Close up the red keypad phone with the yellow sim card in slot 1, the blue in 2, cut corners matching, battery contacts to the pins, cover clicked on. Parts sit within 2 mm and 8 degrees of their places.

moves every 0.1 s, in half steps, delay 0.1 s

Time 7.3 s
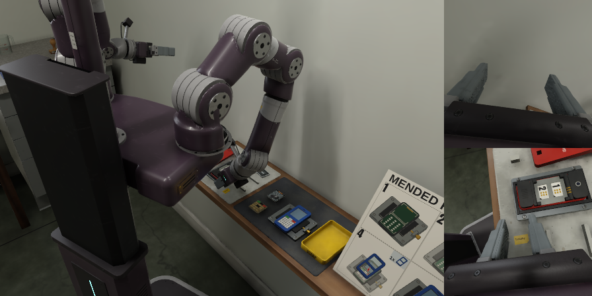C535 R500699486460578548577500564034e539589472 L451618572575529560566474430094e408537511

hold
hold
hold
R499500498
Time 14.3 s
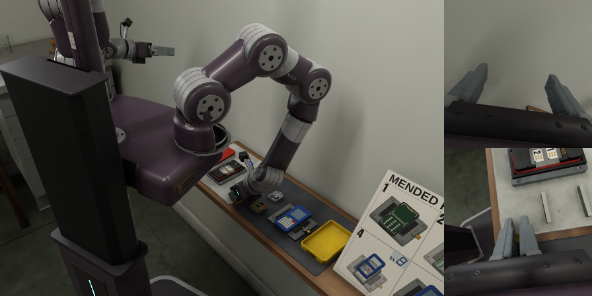C535 R509702474459576550577500563012e553592453 L450618572575529560566474430094e408537511

hold
hold
R508506494
hold
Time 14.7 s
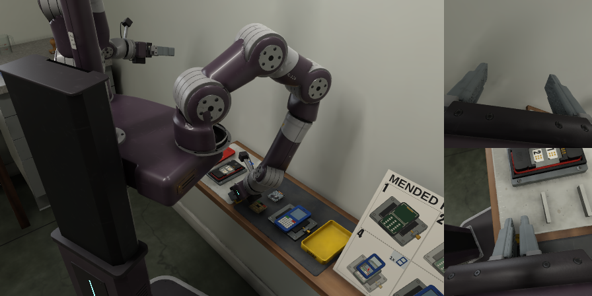C535 R509702474459576550577500563012e553592453 L450618572575529560566474430094e408537511

R510506493
hold
R510506493
hold
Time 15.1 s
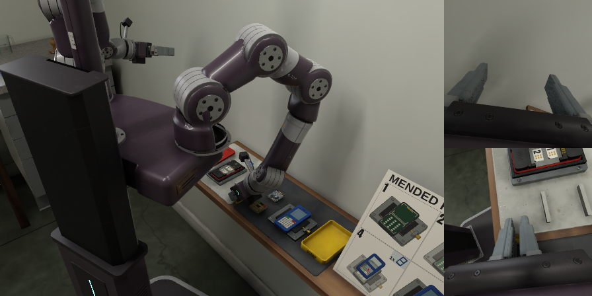C535 R509702474459576550577501563012e553592452 L450618572575529560566474430094e408537511

hold
R510506493
hold
R510506493
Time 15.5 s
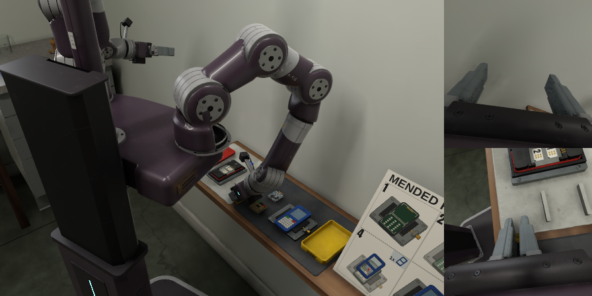C535 R510702473459576550577501563012e554592452 L450618572575529560566474430094e408537511

hold
hold
hold
hold
